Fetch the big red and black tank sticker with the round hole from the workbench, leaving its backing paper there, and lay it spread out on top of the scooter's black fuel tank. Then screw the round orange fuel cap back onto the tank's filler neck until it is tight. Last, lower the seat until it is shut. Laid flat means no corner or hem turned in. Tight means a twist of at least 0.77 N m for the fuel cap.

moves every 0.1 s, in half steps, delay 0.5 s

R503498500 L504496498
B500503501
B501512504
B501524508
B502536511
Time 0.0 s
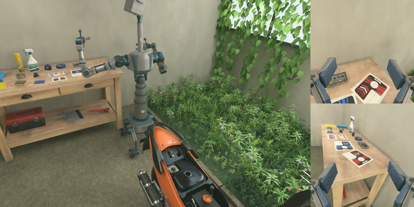C531 R443687894400507496494477597096e531755885 L309651836493507600600498507096e330722760

B502547514
B502555517
B502561519
B503564521
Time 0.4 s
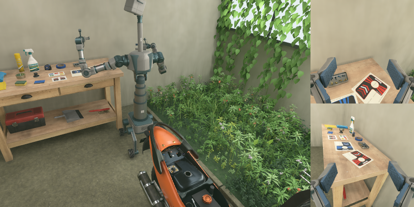C531 R438688893400506494493478597096e525755884 L305650832491507599600499509096e326722756

R504496498 B503565521
B502564521
B502561520
B502556519
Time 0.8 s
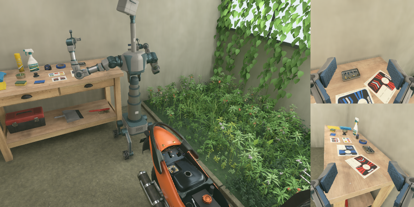C531 R412687882401507489488477597096e498754879 L281651816487507599599498513096e307723741

B502549516
B502541513
B502530510
B501518506
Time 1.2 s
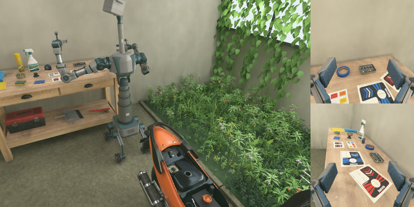C531 R377687866402507483482477596096e468755870 L251652791480507598598498520096e285722721

hold
hold
hold
hold
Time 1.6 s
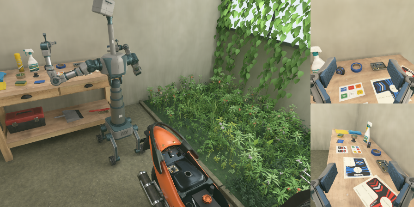C531 R360687857402507479478477595096e449755863 L237652778477507597597497523096e271722707

hold
hold
hold
hold
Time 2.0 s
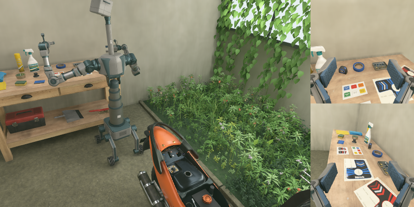C531 R360687858402506479478477595096e448755862 L238651778476507597597498524096e270721705

hold
hold
R504496501 L506494499 B500500500
R504486498e515480506 L504484498e500490500
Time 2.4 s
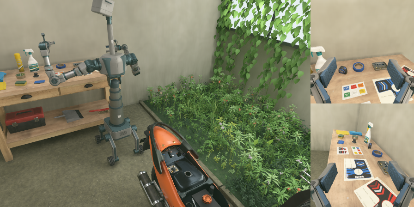C531 R359687857402507479478477595096e447755863 L236651777476507597597498524096e270722706

R502470497e530458510 L504468495e501474498
R505454496e533442509 L505454496e502460497
R506446499e527434510 L507446498e502450494
R504446501e523436509 L506444499e502448494
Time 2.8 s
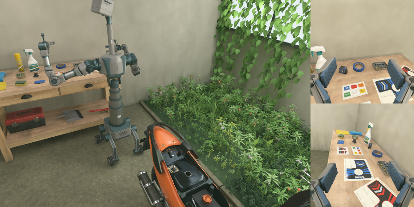C531 R359687857402507479478477595096e447755863 L237651777476507597597498524096e270722706

R504450501e518440506 L503448500e501452496
R503456500e516448502 L502456501e501460498
R503458500e514450501 L503456500e502460497
R503458500e514450501 L503456500e502460497
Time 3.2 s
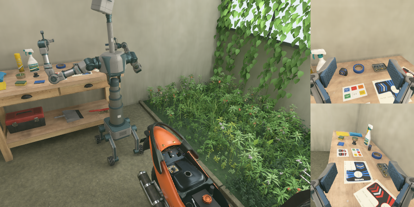C531 R359679857402507479478477595096e453743865 L237643777476507597597498524096e270714705

R503458500e514450501 L503458500e503462500
R504458501e514448501 L504460501e503462500
R504464501e518452499 L504464501e503466500
R503476500e521460495 L503474500e503476502
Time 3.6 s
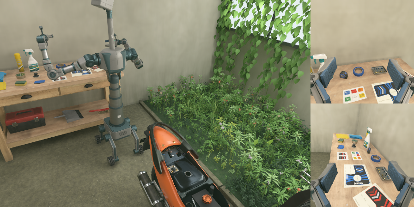C531 R359669857402507479478477595096e457731866 L237633777476507597597498524096e270703704

Re517478497 L503488500
hold
hold
hold
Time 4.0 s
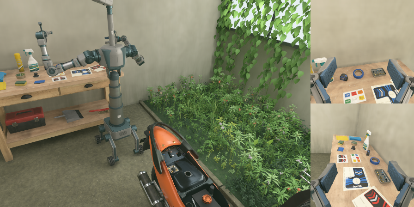C531 R359661857402507479478477595096e461720866 L236625777476507597597498524096e271695704

hold
R500500503500502497500 L514504505
R494508505498506493495 L525518516497502500493
R484520511494512488500 L540538530493504500500
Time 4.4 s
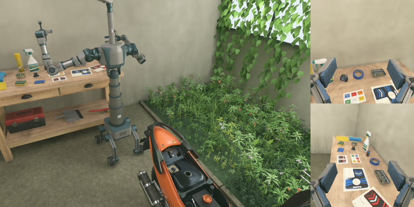C531 R359660857402507479478477595096e463717866 L236624777476507597597498524096e271694704

R479528515491516481493 L555554540488506499491
R475532517491518478500 L563564546487508500500
R475534517492518477496 L566566549487508500494
R475534517491518476500 L568568550487508500500
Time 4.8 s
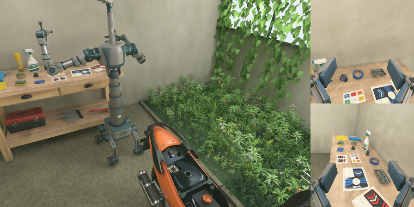C531 R358661858402509481479479595094e463716866 L238626779477508597597498523093e272696704

R474534518489518477495 L566568549487508500495
R474534518491520478500 L566568549488508499500
R475534517492520477496 L568568550487508498494
R475534517491518476500 L568568550486508499500
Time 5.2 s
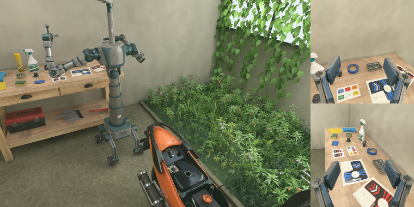C531 R352668861403523491488487598083e460713869 L250640789481516597598500519078e274704706

R474534515491518476496 L566568549487508500495
R474534515491520476500 L566568549488508499500
R475534517492518477496 L566568549488508499494
R475534517491518478500 L566568549487508500500
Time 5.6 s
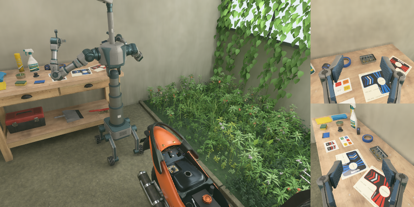C531 R346676865408539502501495600073e452710872 L264656800486525596599501514067e278710706

R475534517491520478495 L566568549487508500495
R475534517491520476500 L566568549487508500500
R474534515491518476496 L565568550486508499494
R474532515491518478500 L562568551486508499500
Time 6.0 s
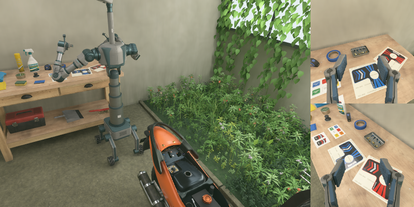C531 R338686869419557512515502599065e443707874 L279673812492535593600502508056e279712707

R477532515491518478496 L566568549487508500495
R477534515492518477500 L570568547487508500500
R477532515492518477496 L570568547488508499495
R475532517491518478500 L566568549488506499500
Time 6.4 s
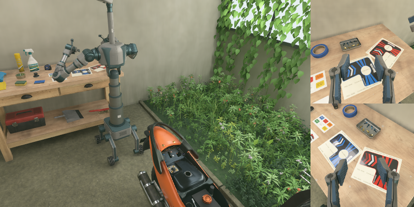C531 R333693872430570517528505596056e432704875 L291687822496543590600502503045e278714713

R475532514489518477496 L565570550487506500494
R475532514489518477500 L565570550487508500500
R475532514491518478496 L564568548487508500495
R475530514493518480500 L563566546487506500500
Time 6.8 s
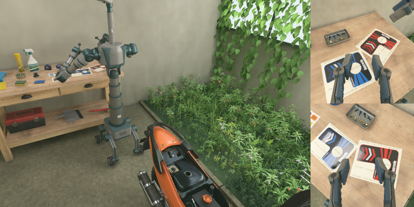C531 R327701876446582520541505591048e422701874 L304702832501551586600502498035e281721725

R478528513493516480500 L560562544487506500500
R486520509495512484500e464474491 L545546533490506500500
R492512504497508490500e481476499 L527528520494504501500
R497502500 L513512510
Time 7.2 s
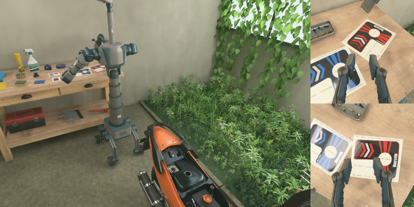C531 R320709879463591519554504584040e411697872 L318718843506559581600501493024e288730738

L506502502500500500497
hold
hold
hold
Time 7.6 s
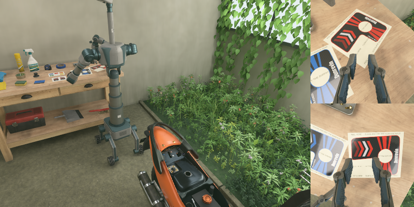C531 R316714882477596518562500579040e403692870 L327728850508564576599500489024e295735747

hold
hold
hold
R506494499 L504494498
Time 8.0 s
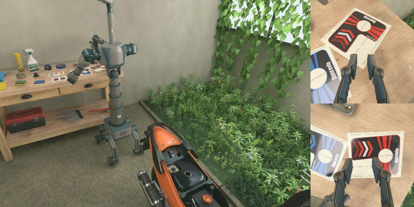C531 R316714882477596518562500579040e403691870 L327729851509564576599500489021e295735747

L506494499
hold
hold
hold
R501510498 L502504504
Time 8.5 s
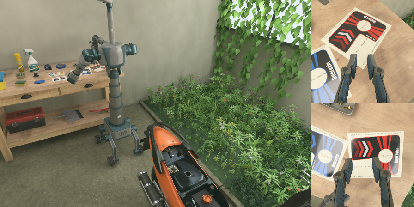C531 R316714882477596518562500579040e403692870 L327729851509564576599500489021e295735747

R501526496 L504514511
R498550493 L507530520
R495568494 L508542526
R493582490 L507548530
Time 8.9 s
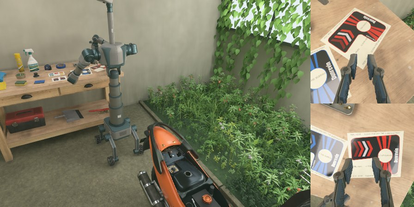C531 R316714882477596518562500579040e403691870 L328729851509564576599500489021e295735747

R494586488 L509550532500498500500
R497580488 L509546529
R500570490 L508538523
R506558489 L506532519
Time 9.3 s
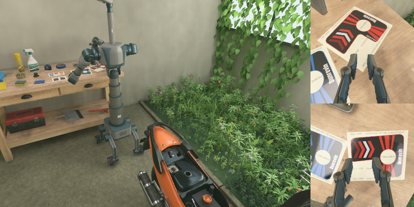C531 R315725881477596518562500579040e404696868 L328735855509564576599500489021e297736748

R510546490 L504528515
R510530493 L503520510
R508518496 L504512505
R504506498
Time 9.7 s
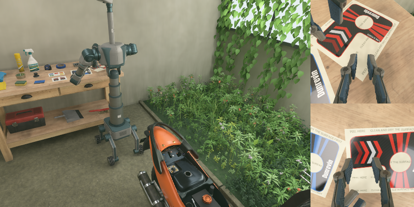C531 R314744878477596518562500579040e405704865 L329746862508564576599500490021e302739749

hold
R503498500
hold
L503498500
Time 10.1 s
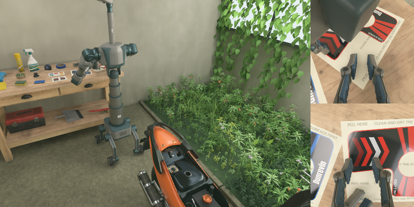C531 R315750877477596518562500579040e407708864 L330751864508564576599500490021e303740750

L503504500
L503508500
L501510498
L501514498
L501518498497500500500
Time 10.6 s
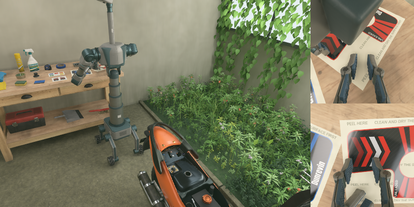C531 R315751877477596518562500579040e407708864 L330751864508564576599500490021e304740750

hold
L501520498
L501522498
hold
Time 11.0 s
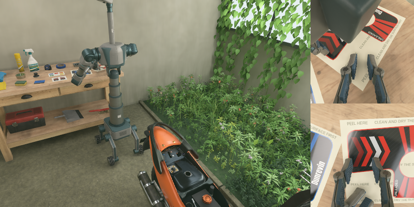C531 R315751877477596518562500579040e407708864 L330752864508563577599500490021e304740749

hold
hold
R502502501
R502504501
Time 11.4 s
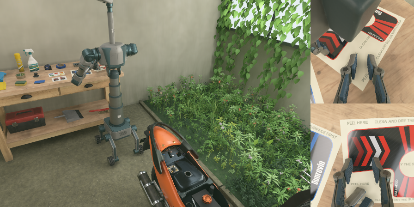C531 R315751877477596518562500579040e407708864 L330752864508562578599500490021e304740749

R502506501
R502504501
R502506501
R502506501
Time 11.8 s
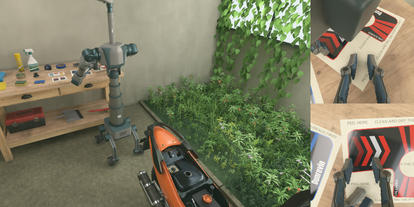C531 R315751877477596518562500579040e407709864 L330752864508562578599500490021e304740749

R502506501
R502504501
R502506501500502500497
R502506501498502499490
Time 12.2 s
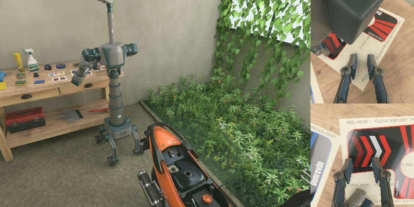C531 R315753877477596518562500579040e407709864 L330752864508562578599500490021e304741749

R502506501498500499490
R500508503501500498490
R500506503501500498490
R500506503500500500490
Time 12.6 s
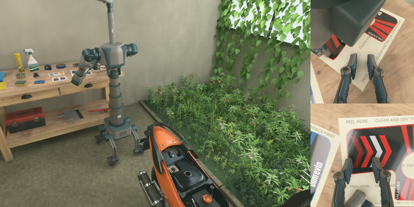C531 R315753877476595518562500579040e407709863 L330752864508562578599500490021e304740749

R500506503500500500490
R500506503500500500493
R500506503500500500494
hold
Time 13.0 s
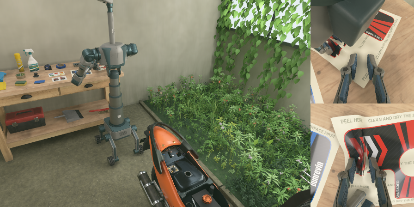C531 R315753876477596518562500579021e407709863 L330752864508562578599500490021e304741749

hold
hold
R498504503
hold
